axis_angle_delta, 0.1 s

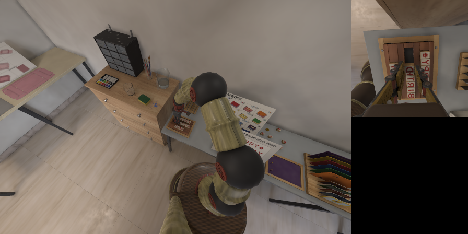R 531 234 72, -1 0 -100, 94 -34 -1, 25. Base. Camera 45 204 959, 50 6 -86, 12 -99 0

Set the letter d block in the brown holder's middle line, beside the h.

position: 0.0 0.1 -0.2; rotation: 0.03 -1.00 0.00 0.4; gripper: 2.0
base: 0.0 0.0 0.0
